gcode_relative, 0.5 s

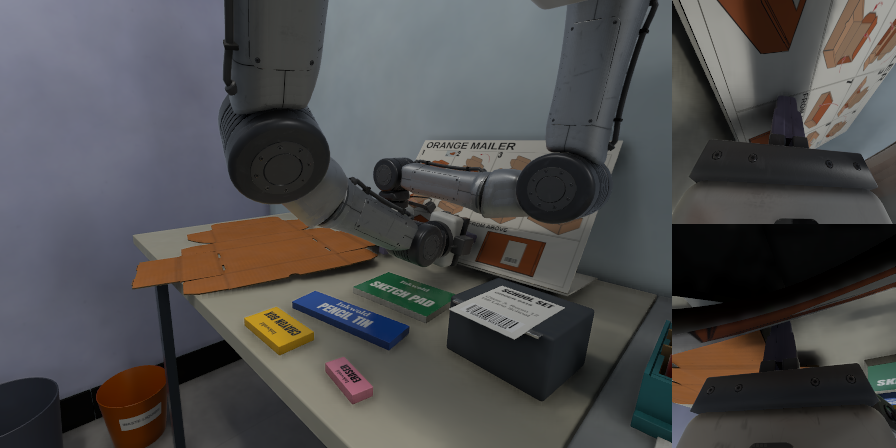R 388 -254 20, 6 -1 -100, -96 28 -7, 0. L 223 -292 75, -6 -99 -12, -14 -11 98, 0. Base. Camera -85 368 260, 70 -67 -23, -69 -72 1

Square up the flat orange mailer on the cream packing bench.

T1 G91 G1 X10.5 Y-11.8 Z3.5 A-0.3 B0.1 C0.0 S0.0
T2 G91 G1 X-0.5 Y0.0 Z-0.1
